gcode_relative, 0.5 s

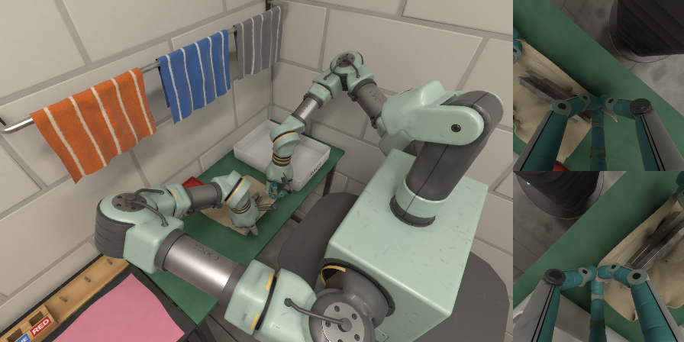R 400 -148 865, 0 17 -99, 95 31 6, 1, tips 0 -9 142, 7 2 142, -8 2 142. L 387 4 867, 0 -22 -97, -93 37 -8, 0, tips 0 9 143, 4 -2 141, -6 -5 143. Base. Camera 49 362 1625, 45 -53 -72, -78 -62 -3

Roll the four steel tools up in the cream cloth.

T1 G91 G1 X3.6 Y2.0 Z11.1 A-0.8 B0.0 C0.7 S23.0
T2 G91 G1 X4.7 Y3.2 Z11.9 A1.6 B0.0 C0.0 S28.6
